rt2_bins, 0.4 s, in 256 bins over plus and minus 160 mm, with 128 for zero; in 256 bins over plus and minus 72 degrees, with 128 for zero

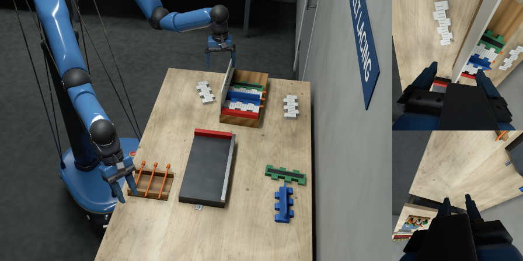R 618 -628 1049, 39 -19 -90, 44 90 0, 37. L 618 124 1070, 7 -3 -100, 92 39 6, 94. Base. Camera 1190 -1334 2150, -31 66 -68, 91 42 -1

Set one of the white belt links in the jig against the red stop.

0 128 128 128 128 128 128 154 128 128 128 128 128 128 0 129 131 129
